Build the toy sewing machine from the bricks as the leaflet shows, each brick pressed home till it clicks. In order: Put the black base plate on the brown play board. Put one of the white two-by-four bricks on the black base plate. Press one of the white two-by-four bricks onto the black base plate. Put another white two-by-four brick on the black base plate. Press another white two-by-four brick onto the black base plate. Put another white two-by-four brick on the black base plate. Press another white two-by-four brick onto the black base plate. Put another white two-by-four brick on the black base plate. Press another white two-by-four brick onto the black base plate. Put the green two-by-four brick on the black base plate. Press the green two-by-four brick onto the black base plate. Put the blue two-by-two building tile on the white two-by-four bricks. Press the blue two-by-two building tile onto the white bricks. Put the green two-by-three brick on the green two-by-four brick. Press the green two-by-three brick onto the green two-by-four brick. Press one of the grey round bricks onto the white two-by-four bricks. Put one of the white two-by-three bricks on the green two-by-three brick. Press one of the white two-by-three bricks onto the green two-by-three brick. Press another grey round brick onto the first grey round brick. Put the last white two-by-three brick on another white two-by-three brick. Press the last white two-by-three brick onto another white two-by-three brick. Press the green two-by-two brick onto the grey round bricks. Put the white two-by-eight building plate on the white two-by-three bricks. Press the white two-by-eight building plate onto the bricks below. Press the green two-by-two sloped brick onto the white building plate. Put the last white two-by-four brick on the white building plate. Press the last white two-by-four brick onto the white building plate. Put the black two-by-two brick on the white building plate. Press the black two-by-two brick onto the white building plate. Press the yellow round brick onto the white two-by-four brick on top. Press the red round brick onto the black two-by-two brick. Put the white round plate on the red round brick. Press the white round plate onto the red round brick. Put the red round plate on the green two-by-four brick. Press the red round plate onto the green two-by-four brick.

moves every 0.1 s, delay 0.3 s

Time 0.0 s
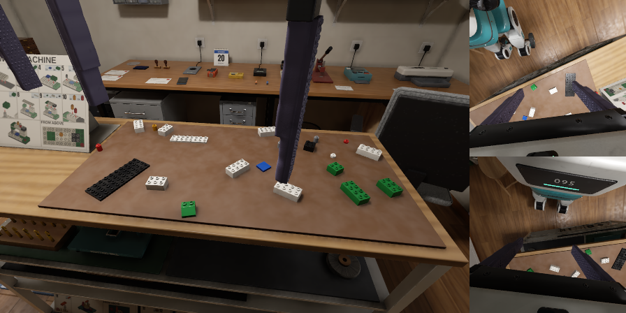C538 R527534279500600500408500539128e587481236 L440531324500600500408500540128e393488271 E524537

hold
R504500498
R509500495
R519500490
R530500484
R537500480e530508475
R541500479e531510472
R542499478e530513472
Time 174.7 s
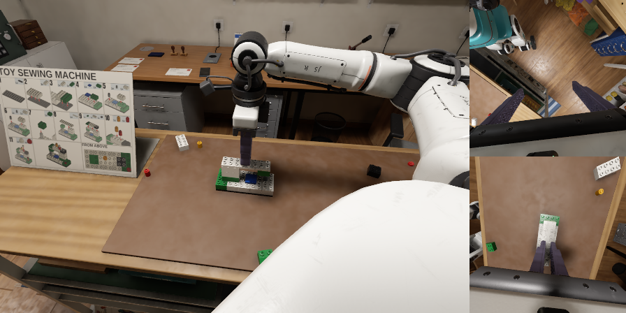C544 R507602353500600500514500599013e580543337 L388528211500600500427500432128e418485147 E457543

R493500468500516500500
R493506466500517500500
R493509465500518500500
R493509466500518500540
R492509466499518500540e490501504
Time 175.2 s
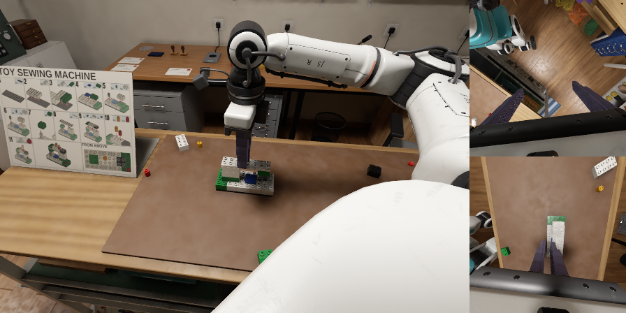C544 R504598342500600500533500594013e578543338 L388528211500600500427500432128e418485147 E457543

R492510466499518501540e490502504
R492509466499518501540e487503504
R493509465499518500540
R493510466499518500500
R493510466500518500500
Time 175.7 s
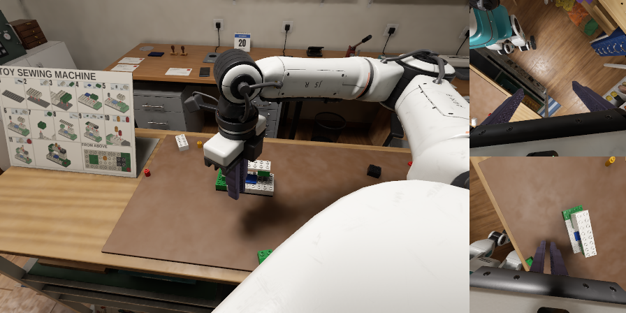C544 R501603323500600501563500578025e572543340 L387528211500600500427500432128e418485147 E457543

R493509466500518500500
R493509467499518500500
R494507473499515500500
R495505481500510500500
R498503490500505500500
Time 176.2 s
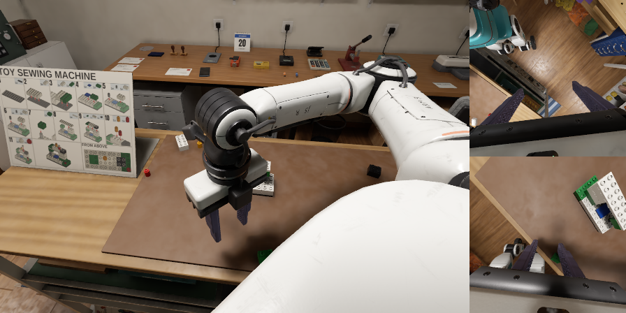C544 R497608304500600500585500552054e559548342 L388529211500600500427500432128e418485147 E457543

hold
R500500500
hold
B500500499
B500500489
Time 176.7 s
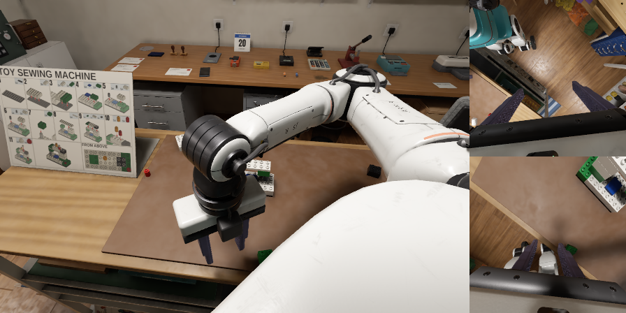C544 R495610297501600500591499541054e554550343 L388528211500600500427500432128e418485147 E457543

B500500473
L500500501 B500500456
L500500502 B500500444
R501500500 B500500440
R501500500 B500500444
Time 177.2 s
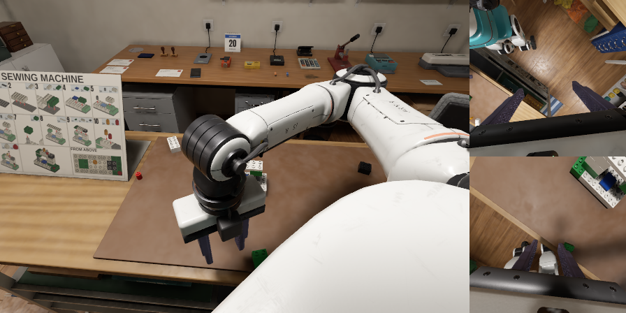C544 R495610297500600500591499541054e554550343 L387529211500600500427501432128e418485147 E457543

B500500455
B500500472
L500500499 B500500490
R499500499 L500500498
hold
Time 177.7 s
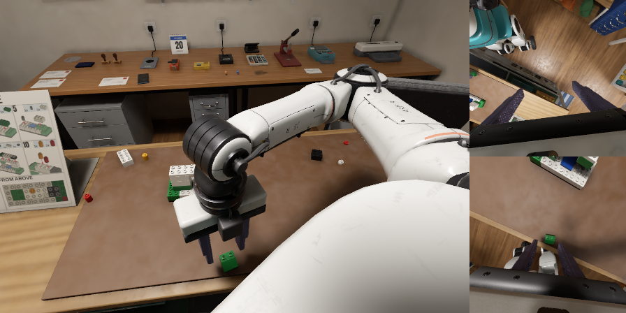C544 R495610297500600500591500541054e554550342 L387528212500600500427500432128e418485147 E457543

hold
hold
R500507500
R501515500
R501518501
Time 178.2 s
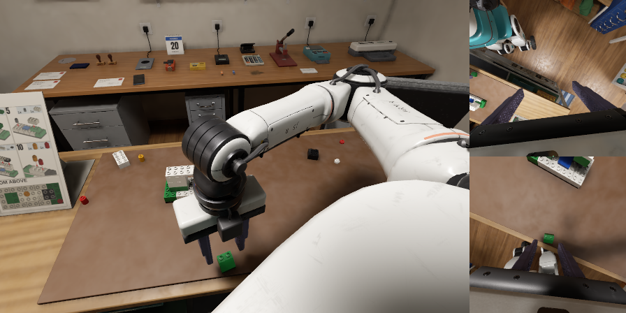C544 R495610297500600500591500541054e554550343 L388528211500600500427500432128e418485147 E457543

R501516501
R501509500
hold
R500500500
hold
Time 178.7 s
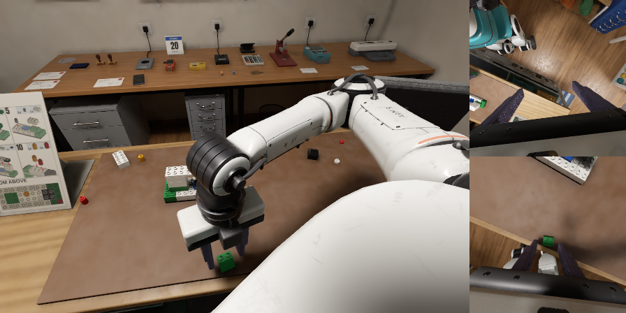C544 R496618297501600500591499541054e556554342 L388528211500600500427500432128e418485147 E457543

R500501500
R500507501500501501500
R500513501
R500515501
R500514500
R500509500
hold
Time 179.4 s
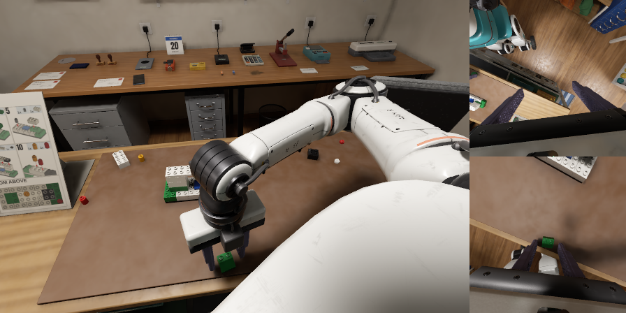C544 R496621298500600500592500540054e557555341 L388528211500600500427500432128e418485147 E457543

hold
R500500499500500500460
R500500500500500500460
R500500500500500500460
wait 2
R500500500500500500461
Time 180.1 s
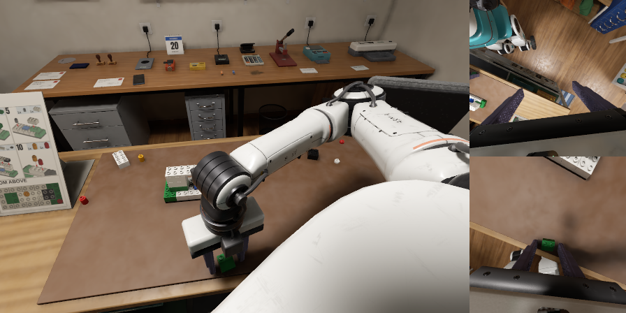C544 R496625298500600500592500540054e557557341 L388528211500600500427500432128e418485147 E457543

hold
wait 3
R500491500
R500482501
R499475506500495499500
R498473511499490499500
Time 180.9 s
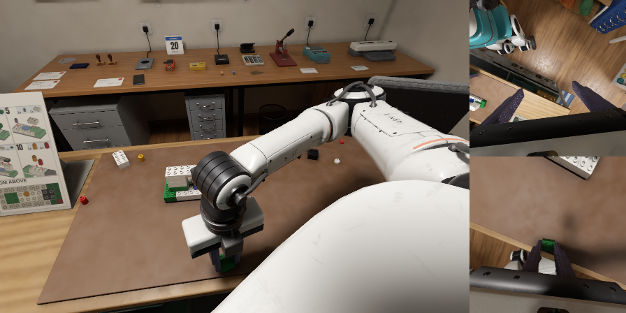C544 R496625298500600500592500540031e557557341 L388528211500600500427500432128e418485147 E457543

R496476518500486500500
R495482522500483500500
R495486525500481500500
R495489527500481500500
R494489528501482500500
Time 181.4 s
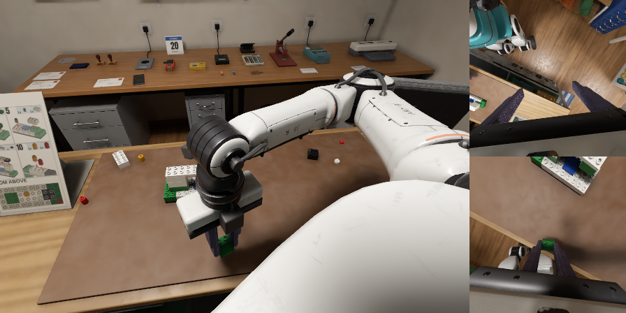C544 R494611304500600500584500555031e559550342 L388528211500600500427500432128e418485147 E457543

R494489528501482500500
R494489528501481500500
R494489527500481500500e500492500
R495489527500481500500e499492500
R495489527501481500500e500492501
